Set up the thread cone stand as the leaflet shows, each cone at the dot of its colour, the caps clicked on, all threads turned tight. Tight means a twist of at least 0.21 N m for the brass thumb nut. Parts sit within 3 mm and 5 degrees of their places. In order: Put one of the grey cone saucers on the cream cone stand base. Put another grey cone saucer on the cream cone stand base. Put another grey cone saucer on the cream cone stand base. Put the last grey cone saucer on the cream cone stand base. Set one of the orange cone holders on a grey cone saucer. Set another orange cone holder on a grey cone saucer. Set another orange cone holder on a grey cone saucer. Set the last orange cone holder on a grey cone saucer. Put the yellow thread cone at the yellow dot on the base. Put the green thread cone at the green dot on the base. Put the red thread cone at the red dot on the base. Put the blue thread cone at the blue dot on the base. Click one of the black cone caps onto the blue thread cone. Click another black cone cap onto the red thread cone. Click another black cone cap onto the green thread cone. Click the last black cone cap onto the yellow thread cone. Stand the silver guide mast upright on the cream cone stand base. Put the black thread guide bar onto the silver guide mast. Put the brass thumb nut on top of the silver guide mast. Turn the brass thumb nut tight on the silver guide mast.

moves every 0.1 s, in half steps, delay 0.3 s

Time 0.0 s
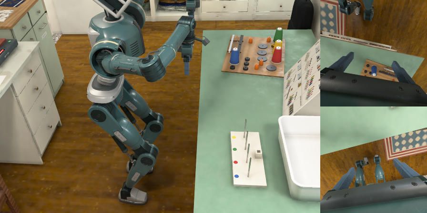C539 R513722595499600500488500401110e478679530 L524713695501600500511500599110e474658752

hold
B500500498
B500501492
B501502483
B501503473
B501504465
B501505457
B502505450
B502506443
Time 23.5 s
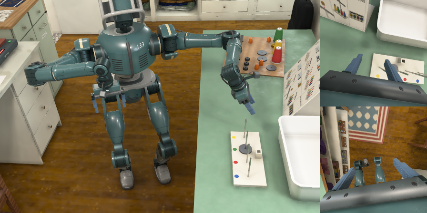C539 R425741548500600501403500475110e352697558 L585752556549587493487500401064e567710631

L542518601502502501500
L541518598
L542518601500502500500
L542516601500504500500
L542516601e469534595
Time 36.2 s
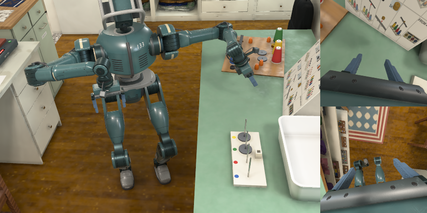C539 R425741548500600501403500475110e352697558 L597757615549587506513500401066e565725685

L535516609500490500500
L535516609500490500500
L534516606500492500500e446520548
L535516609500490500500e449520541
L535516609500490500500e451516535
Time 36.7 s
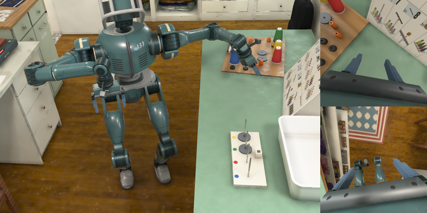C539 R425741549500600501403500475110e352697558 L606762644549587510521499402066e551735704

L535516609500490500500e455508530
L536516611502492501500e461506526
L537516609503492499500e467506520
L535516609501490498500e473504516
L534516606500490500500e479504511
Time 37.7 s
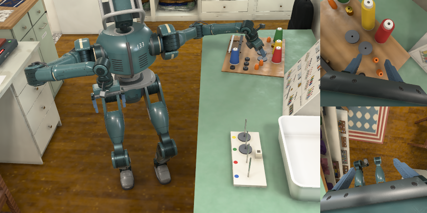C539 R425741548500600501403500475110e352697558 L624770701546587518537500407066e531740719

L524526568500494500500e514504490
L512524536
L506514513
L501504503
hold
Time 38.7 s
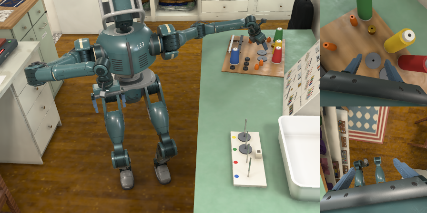C539 R425741548500600501403500475110e352697558 L632777729545587521543500410066e533739718

L502526501
L500510500
L500504500
hold
L500504500500500500460
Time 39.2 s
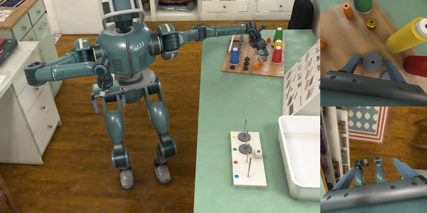C539 R425741548500600501403500475110e352697558 L633787729545587522544500410075e534742716

L500504500500500500460
L499504502500500500460
L499504502499500502460
L499504502499500502490
L500504500500500500490
L500500500500500500490
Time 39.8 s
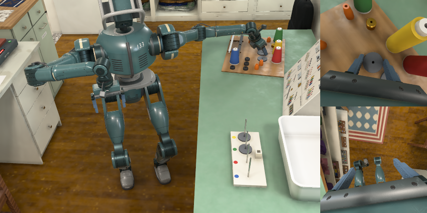C539 R425741548500600501403500475110e352697558 L633787729545586522544500410056e534743716

L499482497
L498462489e501490503
L488452457500502500500e495492507
L479458424500506500500e491496507
L472472402502508501500e489500507
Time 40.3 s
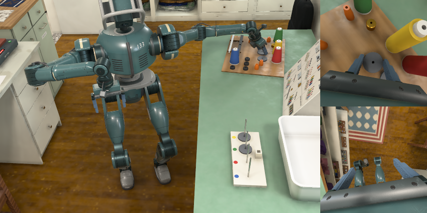C539 R426741549499600501403500475110e352697558 L633785728545587522544500410056e534742717

L470480395499510502500e497502501
L471484393499510502500e503504497
L473482394500510500500e508500495
L472482392500508500500e516498491
L472484392499508502500e522498487
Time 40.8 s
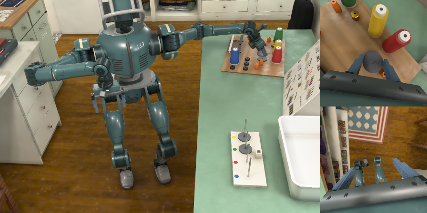C539 R425741548499600501403500475110e352697558 L628776707546587519538500408056e532741718

L471484393497510501500e528496482
L472482396498510499500e531494479
L472482396500510500500e537494475
L472482396500508500500e543490469
L471482393499508502500e547488464
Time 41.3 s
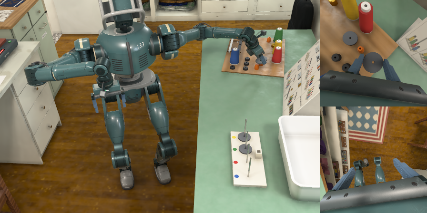C539 R425741548500600501403500475110e352697558 L620771678548587515531500405056e536741716

L471482393499510502500e549486460
L473482394500510500500e551482455
L472482396500508500500e553476449
L472484396500508500500e553472443
L472484396500510500500e551472438
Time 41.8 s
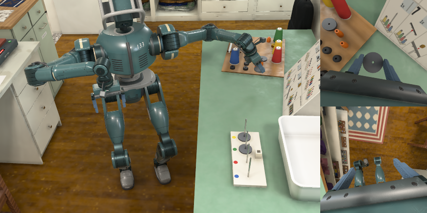C539 R425741548500600501403500475110e352697558 L613766651549587511523500403056e548738707

L472482396500510500500e548468432
L473482394500510500500e546464425
L472482396500508500500
L472482396500508500500
L472482396499510502500
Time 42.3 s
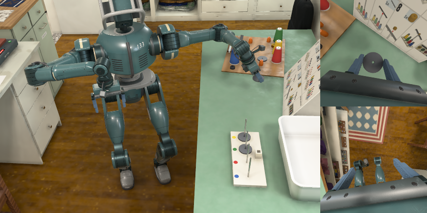C539 R425741549500600501403500475110e352697558 L606762623550586508515500401056e561731692

L473482394499510502500
L472482396498510499500
L473482394498510499500
L472482396500508500500
L473482394500508500500e495458402
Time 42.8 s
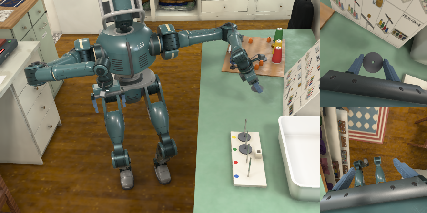C539 R425741549499600501403500475110e352697558 L599757595549587504507500400056e570719669

L471482393498510499500e488460404
L473480394498510499500
L472482396500510500500
L473484400500508500500
L478488420498508499500
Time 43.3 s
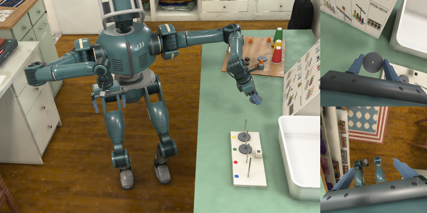C539 R425741548499600501403500475110e352697558 L591752567550587499499500400056e570708644

L486494444
L493498472
L497500490500502500500
hold
hold
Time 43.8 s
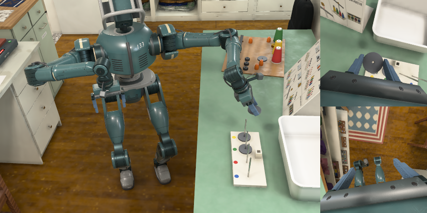C539 R425741549500600501403500475110e352697558 L586749546550587496493500400056e564704623

B501500500
B507496500
B519489500
B532481500
B543475500
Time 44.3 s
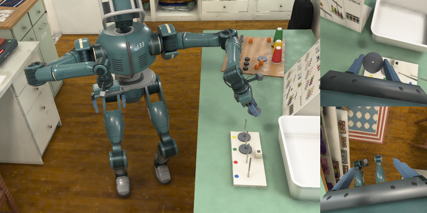C539 R425741548500600501403500475110e352697558 L586749545550587496492500400056e563704622

B550471499
B552470499
B551471500
B544475500
B533482500
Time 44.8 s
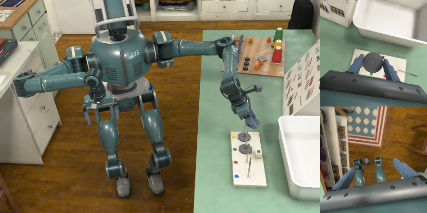C539 R419741526500600501403500475110e347697539 L579749523550587496492500400056e558704603

B520489500
hold
hold
hold
hold
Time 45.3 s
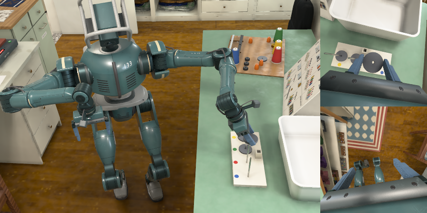C539 R414741506500600501403500475110e341697516 L574749503550587496492500400056e552704580

hold
hold
hold
L498510499
L497520501
L497526503
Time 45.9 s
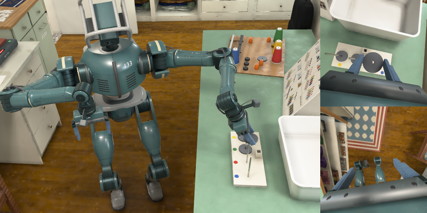C539 R414741507500600501403500475110e341697516 L574749504550587496492500400056e552704580

L497526501
L498522499
L498520499
L498530499
L499548502
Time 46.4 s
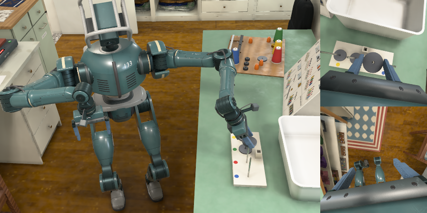C539 R414741506500600501403500475110e341697516 L573755504550587496492500400056e552705580

L500568500
L500580500
L500586500
L498584499
L500570500
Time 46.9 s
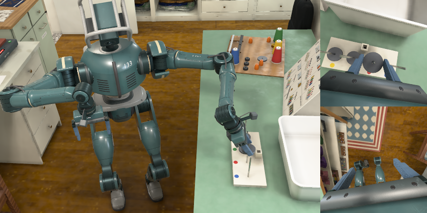C539 R414741506500600501403500475110e341697516 L573767504550587496492500400056e552709580

L500550500e496510492
L500524500e498502495
L498506499
hold
hold
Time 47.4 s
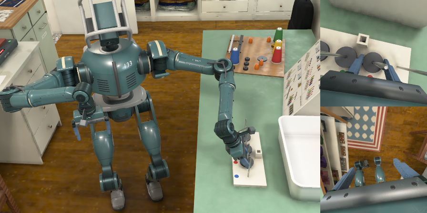C539 R414741506500600501403500475110e341697516 L573784504550586496492500400056e552716577

L500500500500500500500
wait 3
L500500500500500500510
L500500500500500500509
hold
hold
L496494501
